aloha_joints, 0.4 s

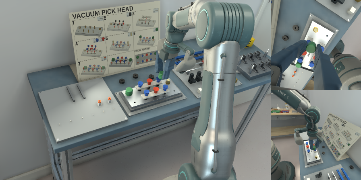R joints 25 25 99 1 56 -123, 523 -229 93, 0 1 -100, -99 -12 0, 29. Torso joints 104. Camera -151 403 824, 60 -44 -67, -51 -86 11
[0.439, 0.439, 1.723, 0.010, 0.982, -2.139, 0.32, 0.104]

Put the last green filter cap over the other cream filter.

[0.510, 0.522, 1.639, -0.006, 0.979, -2.451, 0.25, 0.104]
